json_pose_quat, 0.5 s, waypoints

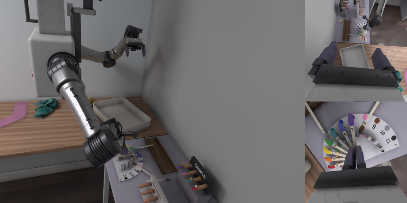R 315 -299 871, 43 -13 -89, -30 -96 0, 7. L 453 83 1306, -4 -80 -60, -100 8 -4, 94. Base. Camera 49 -1103 1614, 39 81 -45, 92 -36 14
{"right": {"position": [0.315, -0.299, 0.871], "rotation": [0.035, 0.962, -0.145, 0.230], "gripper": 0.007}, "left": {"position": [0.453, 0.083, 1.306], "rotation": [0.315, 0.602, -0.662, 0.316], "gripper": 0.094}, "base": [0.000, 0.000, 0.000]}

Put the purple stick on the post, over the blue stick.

{"right": {"position": [0.314, -0.297, 0.860], "gripper": 0.000}}
